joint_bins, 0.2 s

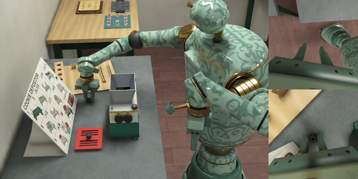R joints 71 53 -78 67 -127 90 107, 533 -439 12, 0 1 -100, -86 50 0, 26. L joints 169 78 -134 130 164 -129 65, 312 348 327, -1 1 -100, -52 -85 0, 42. Torso joints 325. Base. Camera 733 1142 1125, -23 -80 -56, -96 29 -2

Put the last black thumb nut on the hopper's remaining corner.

131 131 128 132 127 132 128 37 128 128 128 128 128 128 128 98 128 128 128 128
